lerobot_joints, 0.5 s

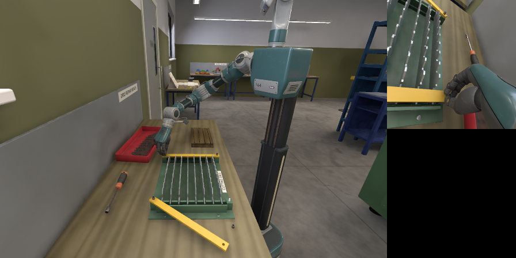R joints 25 51 -44 90 61 -44 -12, 535 -232 59, 0 -2 -100, 82 57 -1, 0, tips 14 40 124, 23 54 125, 6 54 125, -10 41 57, -22 41 52. Torso joints 879. Base. Camera 841 584 553, -47 -79 -38, -86 51 2
{"j1.pos": 25.2, "j2.pos": 50.8, "j3.pos": -44.0, "j4.pos": 89.6, "j5.pos": 60.9, "j6.pos": -43.6, "j7.pos": -12.4, "grip.pos": 0, "thumb_x.pos": 14.5, "thumb_y.pos": 39.6, "thumb_z.pos": 124.3, "index_x.pos": 23.4, "index_y.pos": 54.5, "index_z.pos": 125.2, "middle_x.pos": 6.1, "middle_y.pos": 54.5, "middle_z.pos": 125.1, "ring_x.pos": -9.7, "ring_y.pos": 41.4, "ring_z.pos": 56.8, "little_x.pos": -21.5, "little_y.pos": 40.7, "little_z.pos": 51.6, "t1.pos": 879.0, "forward.pos": 0.0, "left.pos": 0.0, "turn_left.pos": 0.0}

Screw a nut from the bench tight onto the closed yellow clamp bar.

{"j1.pos": 15.0, "j2.pos": 35.5, "j3.pos": -31.4, "j4.pos": 98.5, "j5.pos": 8.0, "j6.pos": -69.5, "j7.pos": 53.2, "grip.pos": 0, "thumb_x.pos": 16.8, "thumb_y.pos": 53.9, "thumb_z.pos": 119.3, "index_x.pos": 21.9, "index_y.pos": 48.1, "index_z.pos": 122.7, "middle_x.pos": 5.7, "middle_y.pos": 48.9, "middle_z.pos": 122.6, "ring_x.pos": -10.7, "ring_y.pos": 42.4, "ring_z.pos": 55.8, "little_x.pos": -21.2, "little_y.pos": 40.8, "little_z.pos": 51.2, "t1.pos": 878.9, "forward.pos": 0.1, "left.pos": 0.0, "turn_left.pos": 0.0}
